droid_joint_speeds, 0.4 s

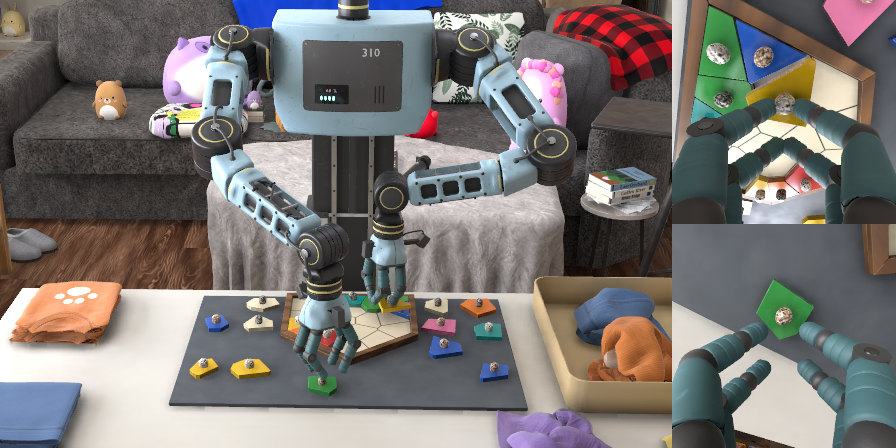R joints 65 7 -91 54 71 -68 -73, 543 -33 863, 6 4 -100, -55 84 0, 24, tips 19 -20 131, 19 20 131, -19 20 131, -19 -20 131. L joints 55 36 -99 120 -131 77 115, 289 65 868, 1 -6 -100, 91 41 -1, 11, tips 19 14 131, 19 -13 131, -19 -6 128, -19 6 128. Torso joints 812. Base. Camera 2037 26 1755, -92 -3 -39, -3 100 0

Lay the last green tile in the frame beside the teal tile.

[-0.06, -0.10, 0.00, -0.20, 0.00, 0.07, -0.11, 0.78, 0.000, 0.000, 0.000, 0.000, 0.000, 0.000, 0.000, 0.000, 0.000, 0.000, 0.000, 0.000, -0.02, 0.00, -0.05, -0.03, -0.10, -0.09, -0.07, 1.00, 0.000, 0.000, 0.000, 0.000, 0.000, 0.000, 0.000, 0.000, 0.000, 0.000, 0.000, 0.000, 0.000, 0.000, 0.000, 0.000]
